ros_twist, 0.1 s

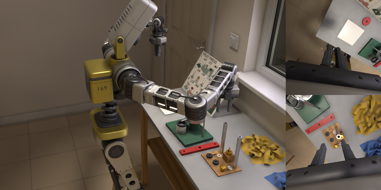R 468 -300 267, 0 1 -100, 97 -25 0, 42. L 370 335 322, 0 0 -100, 33 -94 0, 12. Base. Camera -305 -1435 1074, 27 83 -48, 95 -31 -1

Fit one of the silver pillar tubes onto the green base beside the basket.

right_twist: {linear: {x: 0.030, y: -0.236, z: -0.040}, angular: {x: 0.02, y: 0.08, z: -0.50}}
right_gripper: {position: 0.042}
left_twist: {linear: {x: 0.000, y: 0.000, z: 0.000}, angular: {x: 0.00, y: 0.00, z: 0.00}}
left_gripper: {position: 0.012}
cmd_vel: {linear: {x: 0.000, y: 0.000}, angular: {z: 0.00}}
